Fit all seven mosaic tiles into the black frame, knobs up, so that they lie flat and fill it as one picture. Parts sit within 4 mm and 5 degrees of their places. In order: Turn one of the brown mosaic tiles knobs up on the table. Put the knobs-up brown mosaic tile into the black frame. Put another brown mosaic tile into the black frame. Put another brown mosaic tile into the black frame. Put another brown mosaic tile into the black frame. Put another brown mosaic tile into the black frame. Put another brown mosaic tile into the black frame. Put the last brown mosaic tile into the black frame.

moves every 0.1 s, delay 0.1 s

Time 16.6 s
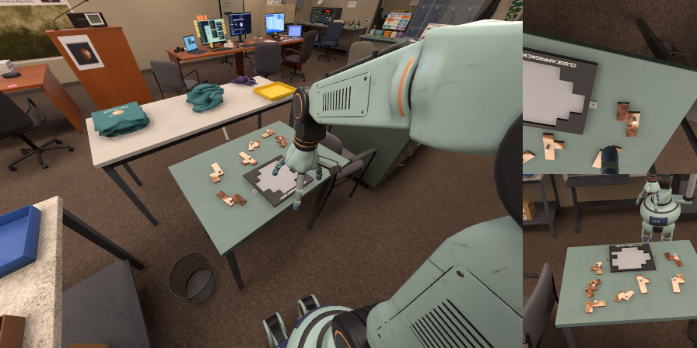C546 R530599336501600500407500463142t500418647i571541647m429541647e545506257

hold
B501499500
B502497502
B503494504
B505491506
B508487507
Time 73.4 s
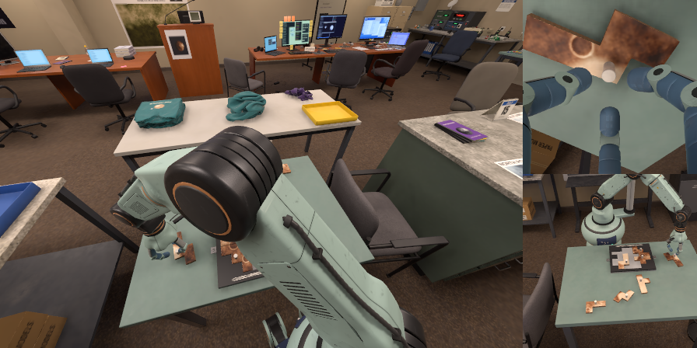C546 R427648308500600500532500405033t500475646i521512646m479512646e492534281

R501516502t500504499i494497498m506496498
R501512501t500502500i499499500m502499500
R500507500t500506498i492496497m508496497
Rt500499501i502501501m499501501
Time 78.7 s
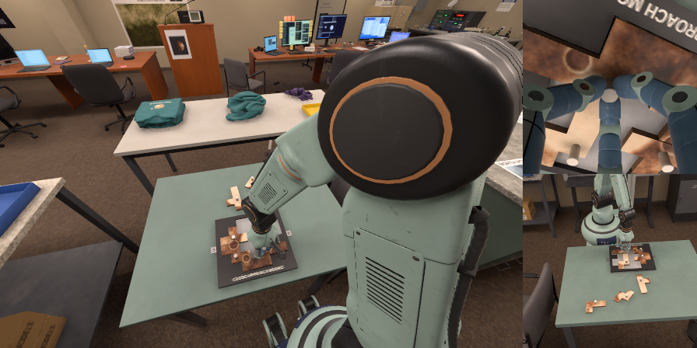C546 R505652308505600496401505489006t500488646i510506645m492505645e529514279

R500505500
R500504500
hold
R500500500
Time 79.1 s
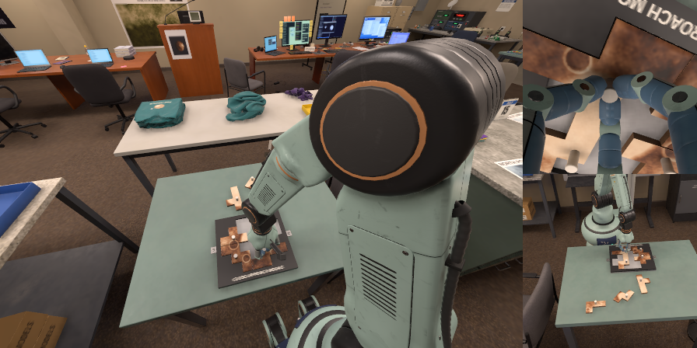C546 R505654308505600496401505489006t500488645i510505645m492505645e528515280

Rt501518489i480485484m517489488
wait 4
Rt500509495i489492493m509494495
Rt500501500i499500500m501500500
Rt500498500i502501500m498501500
Rt500496500i503502500m497502500
Ri503501499m497502499
Ri502501500
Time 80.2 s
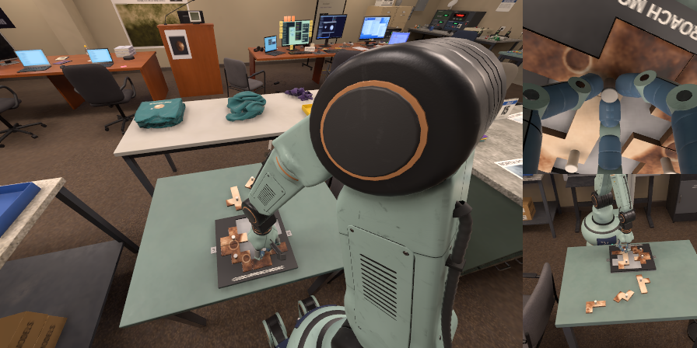C546 R505654308505600496401505489012t500484646i513507646m490506645e528515280

Rt500499500i502501500m496502500
Rt500498500i502502501m496502501
Rm496502502
Rt500498501
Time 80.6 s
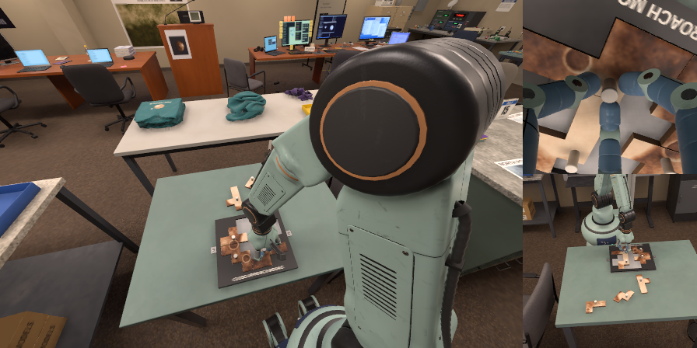C546 R505654308505600496401505489019t500482646i515509646m486508645e528515280

hold
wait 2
R500488500t500494500i506503500m494503500
R500475502
R498471513500498501500
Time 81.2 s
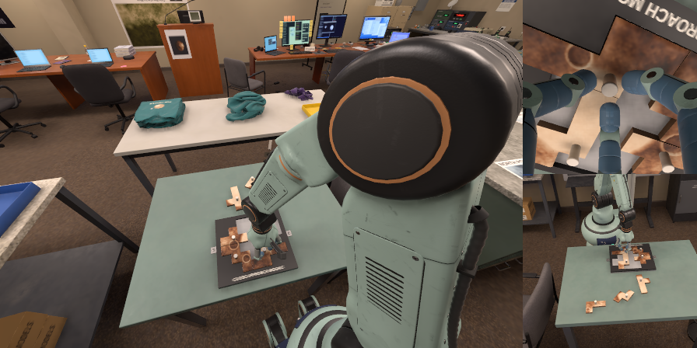C546 R505650308505600496401505489027t500478647i518510646m481511647e530514278

R496475527500497501500
R494486541500497500500
R493497548501497500500
R492503550501497501500
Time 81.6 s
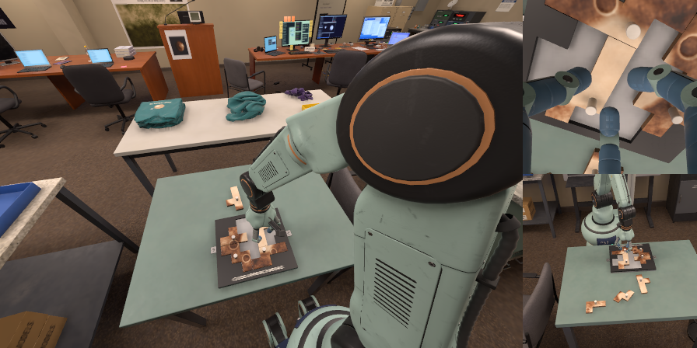C546 R503641321504600496401504485034t500475647i522512646m478512647e533512277

R492503550501497501500
R493503551501497501500
R493503550501497501500
R493503550502497501500
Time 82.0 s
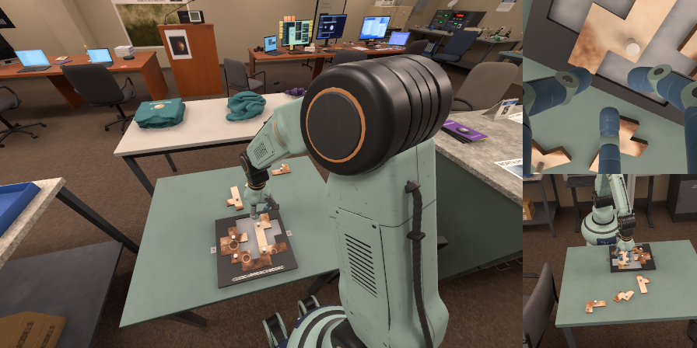C546 R500643343503600496402502481034t500475647i522512646m478512647e528519289

R492503549502497501500
R492503551502497501500
R492503551502497501500
R493503550502497501500
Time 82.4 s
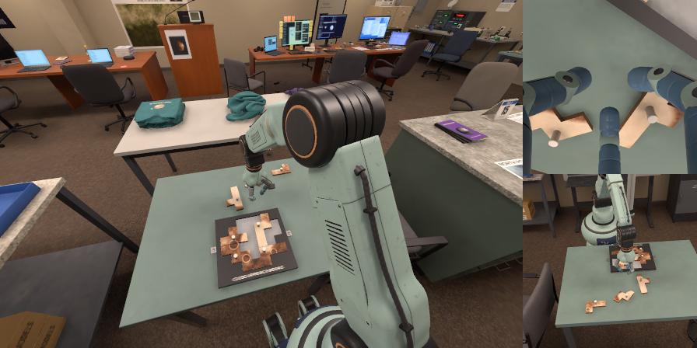C546 R497644365502600498403501476034t500475647i522512646m478512647e525528301

R493503549501497501500
R493504548501497501500
R493507545502497501500
R494508537502498501500
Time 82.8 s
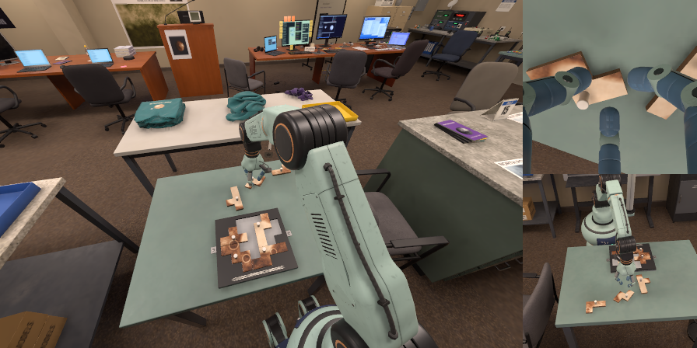C546 R494645386501600498404500472034t500475647i522512646m478512647e522542314

R495508529501498501500
R497505516
hold
hold
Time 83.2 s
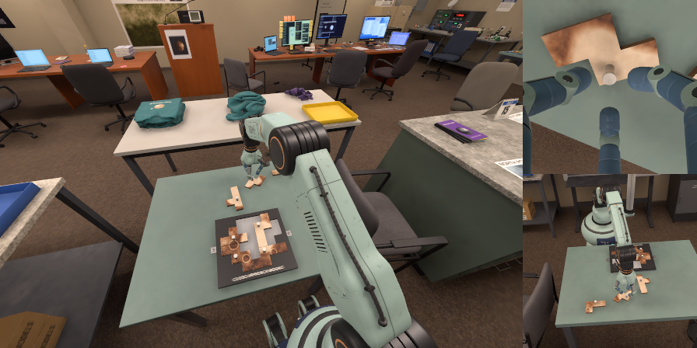C546 R492648396500600499405500469034t500475647i522512646m478512647e521553321

R500499499501500500500
R500500500
R500502500
R500509500
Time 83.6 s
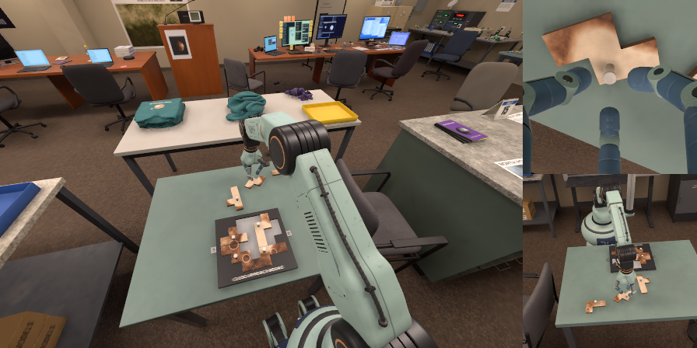C546 R492648396500600500405500469034t500475647i522512646m478512647e521553321

R500515500t500501500m501500500
R500515500t500505498i495497498m506497498
R500511501t500502500i498499500m502499500
R500506500t500506498i494497498m507496497
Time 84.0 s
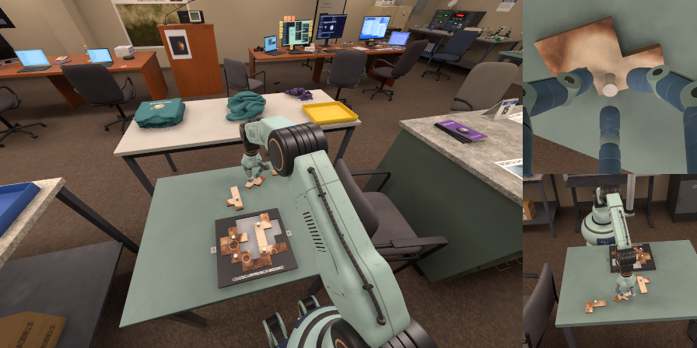C546 R492653396500600500405500469029t500478646i520511645m481511646e520555322

Rt500499501i502501501m499501501
Ri501501501
Rt500503501i499499501m501499501
Rm503498501
Rt500505500i496498500m504498500
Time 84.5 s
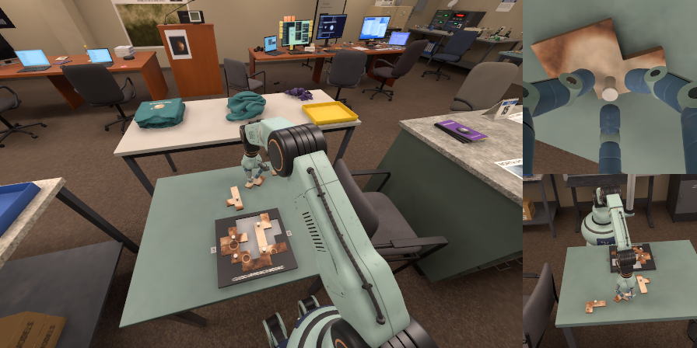C546 R492654396500600500405500469027t500479647i519511646m482511646e520556323

Rt500505500i496498500m504498500
Rt500505500i496498500m505497500
Rt500505500i496498500
Rt500505500i496498500m505497500
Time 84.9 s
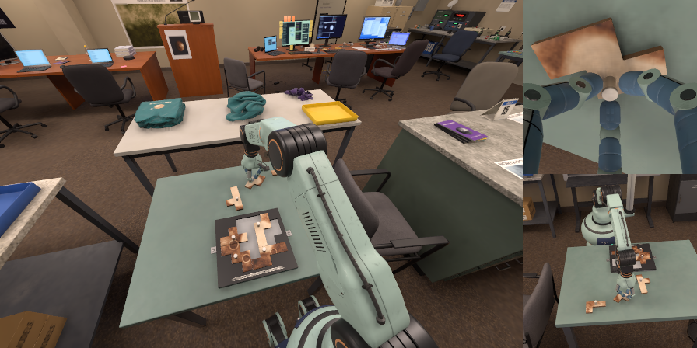C546 R492654396500600500405500469015t500486647i514508646m487508647e520556323

Rt500500499m501499500
Rt500502499i499499499m503498498
Rt500509495i490494494m511493493
Rt500516492i482490488m520489487
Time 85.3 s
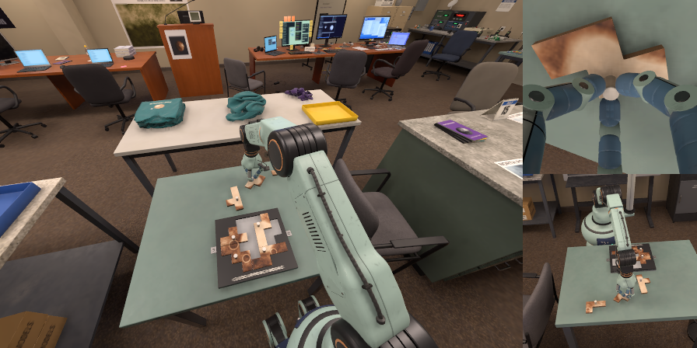C546 R492654396500600500405500469011t500488647i512507646m489507647e520556323

Rt500519489i477487484m524486483
R500499500
R500494500t500512493i484491490m517491489
R500487500t500512494m516491490
R500478500
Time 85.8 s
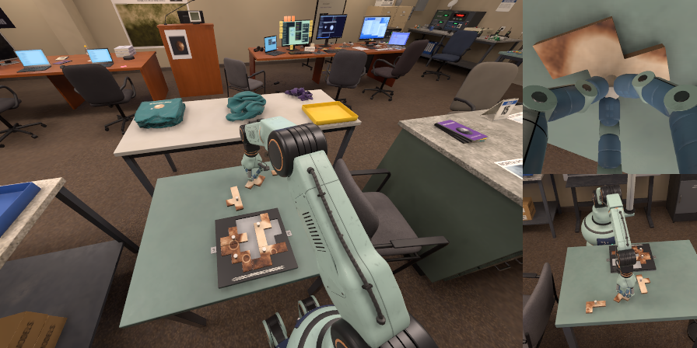C546 R492653396500600500405500469007t500490646i511506646m490505646e520555322

R500474500
R500482500
R500494500
hold
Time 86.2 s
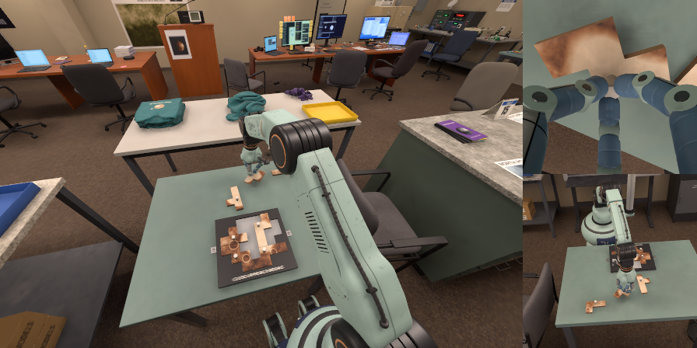C546 R492644396500600500405500470007t500490646i511506646m490505646e521551320

hold
R503494488500496500500
R506488475500492500500
R510486461501489500500t500513492i483491489m518492489
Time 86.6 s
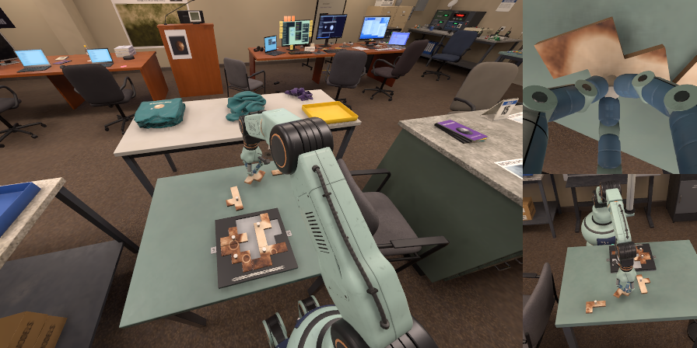C546 R493643394500600500405500467007t500490646i511506646m490505646e521549319

R513488453501487499500t500515491i481490487m520490487
R514492449500486499500t500517490i478489485m522489485
R513497448500486499500i477488484m523488484
R513500447500486499500
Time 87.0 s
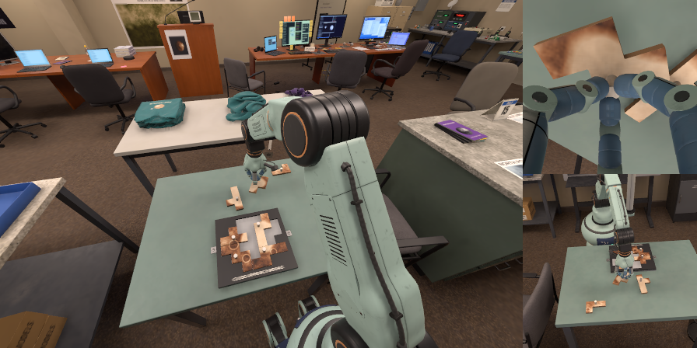C546 R498639376500600501413501450006t500491645i511506645m490506646e525532306

R514500447500485499500i484490488m518489486
R515499447499485499500
R511499458499489499500t500499503i502501504m499499503
R505500479499495500500
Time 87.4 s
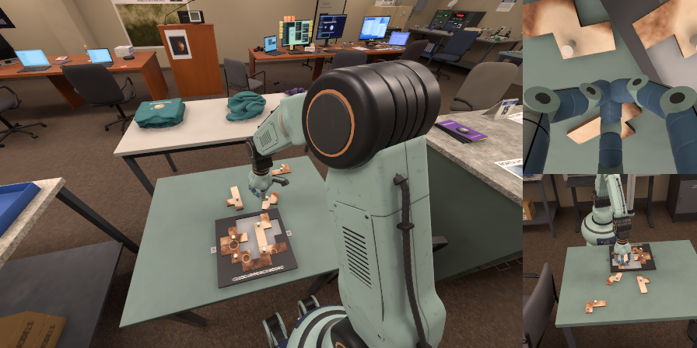C546 R503638352501600502426502433000t500494644i506503643m495504644e530520291

Rt500501502i500500503m501499502
Rt500503500i496498500m504498500
Ri495497500
Rt500505498i494497497m506496496
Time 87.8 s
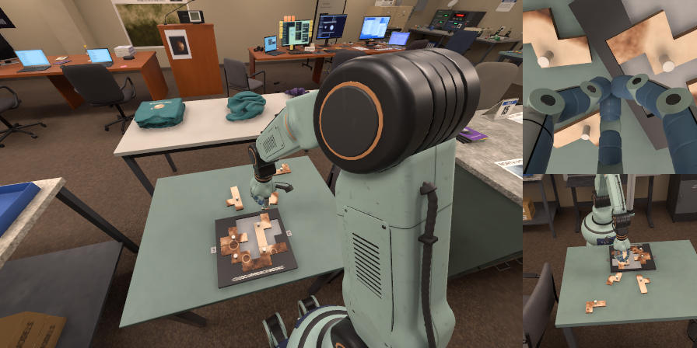C546 R505639347501600502429502429000t500493647i508504647m493505648e531518288

R501501503i495497497
R503506513500499500500t500498499i501501498m499500498
R505512523500498500500t500488499i510506499m490505499
R507515531499497500500t500487499i514508499m485508499
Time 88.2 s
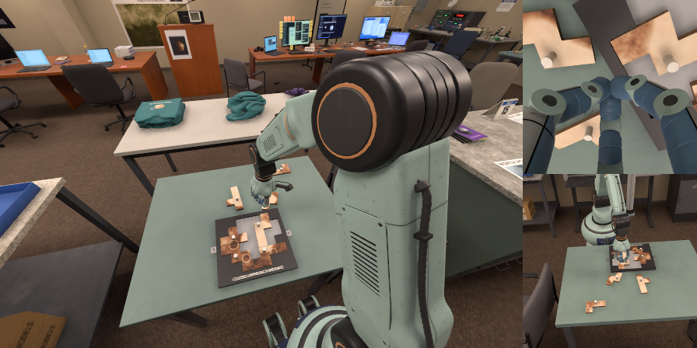C546 R505639349501600502430501429000t500493647i507504647m493504647e531519290

R508516534499496500500t500486500
R508515531t500491500
R506512523500498500500
R503506511
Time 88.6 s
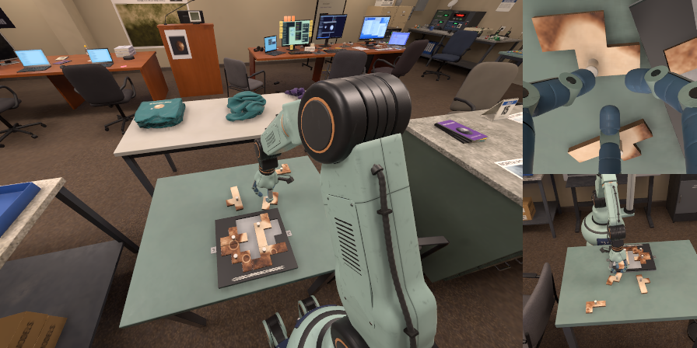C546 R508646363500600500433500426031t500477647i520512646m480512646e530527301

hold
R500499500
hold
R500502500
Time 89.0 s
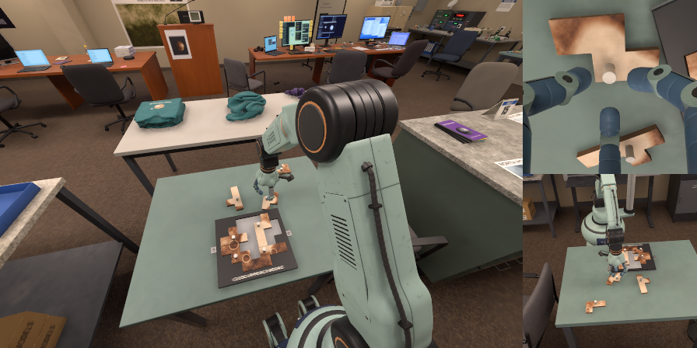C546 R509648366500600500434500425034t500475646i521512646m478512646e529529304

R500511500
R500517500t500501500m501500500
R500516500t500506498i493496497m507496497
R500512499t500501500i499500500m501499500
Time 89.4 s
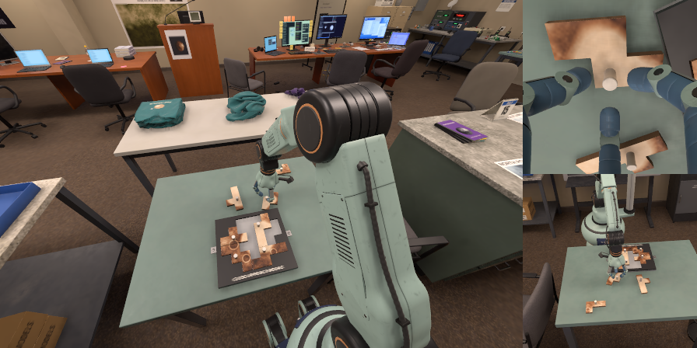C546 R509651366500600500434500425034t500475646i521512646m479512646e529530305

R500506500t500507497i491495496m509495496
Rt500500501i501501501m499500501
Rt500506498i493496497m507496497
Rt500501502i501500503m499500503
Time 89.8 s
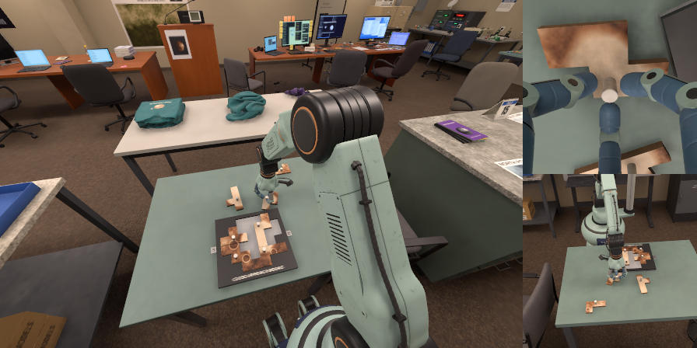C546 R509655366500600500434500425020t500481645i515509644m485509644e528532307

Rt500502501m500500502
Rt500501502i501500503m500500503
Rt500504501i497498501m503499501
Rt500504500i495498500m504498500
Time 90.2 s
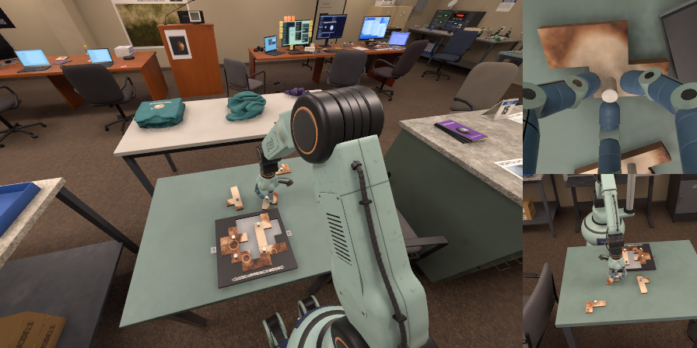C546 R509655366500600500434500425019t500483647i516509647m485508647e528532307

Rt500505500i495497500m505497500
Rt500505500i495497500m505497500
Rt500501500i495497500m501500500
Rt500506497i492495495m508495495
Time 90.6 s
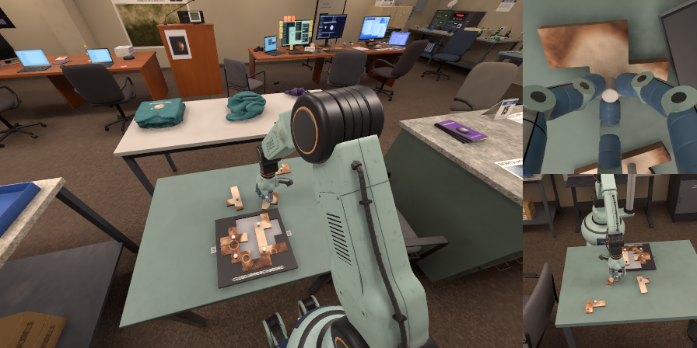C546 R509655366500600500434500425010t500487647i511506648m489507648e528532307

Rt500513492i483491488m517490488
Rt500516491i481489486m521488486
Rt500513493i484491489m517491489
R500498500m516491490
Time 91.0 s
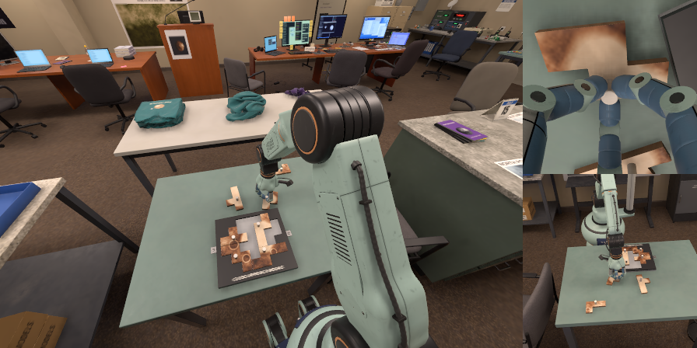C546 R509655366500600500434500425006t500489646i509505646m490506646e528532307

R500492500
R500484500i484492490
R500476500
R500475500
